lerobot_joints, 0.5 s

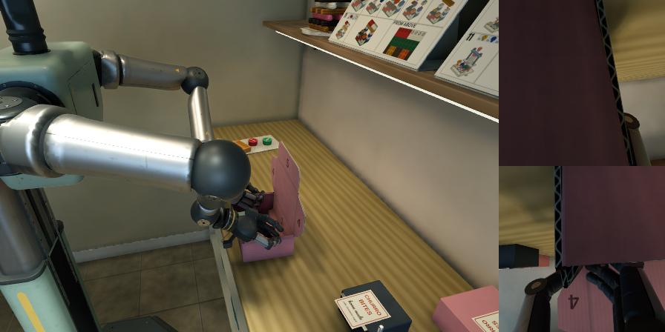R joints 86 21 -134 110 -29 -74 69, 576 -103 82, 84 -1 -54, 1 100 0, 6, tips 0 -12 142, 23 23 148, 0 12 145, -23 13 145. L joints 79 22 -129 106 -31 -80 57, 577 123 66, 86 10 -50, -1 98 19, 6, tips 0 16 144, 23 -11 146, 0 -8 145, -23 3 139. Torso joints 857. Base. Camera 362 -772 730, 17 85 -50, 98 -20 0
{"right_j1.pos": 86.1, "right_j2.pos": 20.8, "right_j3.pos": -133.8, "right_j4.pos": 109.7, "right_j5.pos": -28.8, "right_j6.pos": -74.1, "right_j7.pos": 68.9, "right_grip.pos": 5, "right_thumb_x.pos": 0.0, "right_thumb_y.pos": -11.9, "right_thumb_z.pos": 141.9, "right_index_x.pos": 23.0, "right_index_y.pos": 22.8, "right_index_z.pos": 147.9, "right_middle_x.pos": 0.0, "right_middle_y.pos": 12.0, "right_middle_z.pos": 145.1, "right_ring_x.pos": -23.0, "right_ring_y.pos": 12.8, "right_ring_z.pos": 145.3, "left_j1.pos": 79.0, "left_j2.pos": 22.5, "left_j3.pos": -128.8, "left_j4.pos": 105.8, "left_j5.pos": -31.3, "left_j6.pos": -80.2, "left_j7.pos": 56.5, "left_grip.pos": 5, "left_thumb_x.pos": 0.0, "left_thumb_y.pos": 15.7, "left_thumb_z.pos": 144.2, "left_index_x.pos": 23.0, "left_index_y.pos": -11.3, "left_index_z.pos": 145.6, "left_middle_x.pos": 0.0, "left_middle_y.pos": -8.2, "left_middle_z.pos": 145.0, "left_ring_x.pos": -23.0, "left_ring_y.pos": 3.0, "left_ring_z.pos": 139.3, "t1.pos": 857.4, "forward.pos": 0.0, "left.pos": 0.0, "turn_left.pos": 0.0}

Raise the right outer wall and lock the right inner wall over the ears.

{"right_j1.pos": 86.1, "right_j2.pos": 20.9, "right_j3.pos": -133.5, "right_j4.pos": 109.3, "right_j5.pos": -29.2, "right_j6.pos": -73.7, "right_j7.pos": 68.6, "right_grip.pos": 0, "right_thumb_x.pos": 0.0, "right_thumb_y.pos": -0.3, "right_thumb_z.pos": 137.8, "right_index_x.pos": 23.0, "right_index_y.pos": 3.2, "right_index_z.pos": 142.4, "right_middle_x.pos": 0.0, "right_middle_y.pos": 3.7, "right_middle_z.pos": 143.3, "right_ring_x.pos": -23.0, "right_ring_y.pos": 5.0, "right_ring_z.pos": 142.9, "left_j1.pos": 78.7, "left_j2.pos": 22.0, "left_j3.pos": -129.2, "left_j4.pos": 104.6, "left_j5.pos": -31.1, "left_j6.pos": -78.2, "left_j7.pos": 56.4, "left_grip.pos": 0, "left_thumb_x.pos": 0.0, "left_thumb_y.pos": 5.5, "left_thumb_z.pos": 140.6, "left_index_x.pos": 23.0, "left_index_y.pos": -8.1, "left_index_z.pos": 144.5, "left_middle_x.pos": 0.0, "left_middle_y.pos": -6.6, "left_middle_z.pos": 144.5, "left_ring_x.pos": -23.0, "left_ring_y.pos": -6.1, "left_ring_z.pos": 144.7, "t1.pos": 856.5, "forward.pos": 0.0, "left.pos": 0.0, "turn_left.pos": 0.0}
